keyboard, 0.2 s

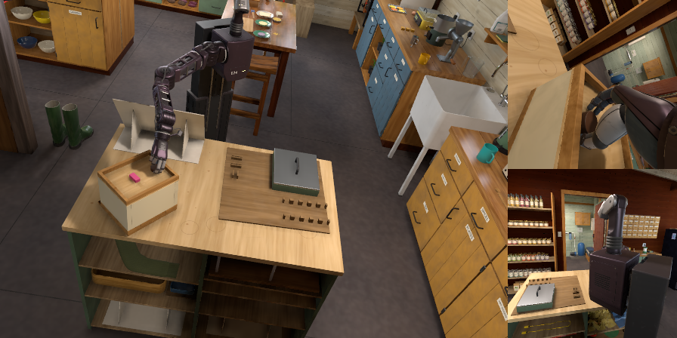R -210 1132 1227, -31 94 -14, 28 -5 -96, 42, tips 12 11 105, 21 65 105, 4 67 106, -9 36 47, -19 35 43. Base. Camera 1327, 11 65 75, 99 -17 0

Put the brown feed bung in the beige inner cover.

> z7 index -1 1 0 middle 1 -1 -1 ring 0 -1 2 little 0 -1 3
